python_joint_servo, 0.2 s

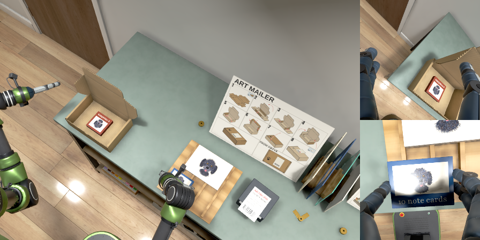R joints -7 2 114 37 -89 98, 537 -100 862, 38 0 -93, 1 -100 0, 94, tips 0 -54 145, 12 57 147, -12 57 146. L joints 58 11 116 73 -92 88, 498 542 1020, 73 14 -67, 52 -76 40, 126, tips 0 75 145, 12 -74 146, -12 -74 146. Torso joints 583. Base. Camera 227 -335 2207, 36 26 -90, 58 -81 0
right.servo_j([-0.130, 0.037, 1.993, 0.648, -1.557, 1.705])
right.gripper.move(0.094)
right.move_thumb(0.000, -0.054, 0.145)
right.move_index(0.012, 0.057, 0.147)
right.move_middle(-0.012, 0.057, 0.146)
left.servo_j([1.005, 0.198, 2.029, 1.266, -1.606, 1.538])
left.gripper.move(0.126)
left.move_thumb(0.000, 0.075, 0.145)
left.move_index(0.012, -0.074, 0.146)
left.move_middle(-0.012, -0.074, 0.146)
torso.move(0.583)
base.move(0.000, 0.000, 0.000)

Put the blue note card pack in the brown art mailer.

right.servo_j([-0.211, 0.106, 2.023, 0.612, -1.616, 1.836])
right.gripper.move(0.079)
right.move_thumb(0.000, -0.037, 0.145)
right.move_index(0.012, 0.042, 0.148)
right.move_middle(-0.012, 0.040, 0.147)
left.servo_j([1.005, 0.198, 2.028, 1.266, -1.606, 1.538])
left.move_index(0.012, -0.074, 0.147)
left.move_middle(-0.012, -0.073, 0.146)
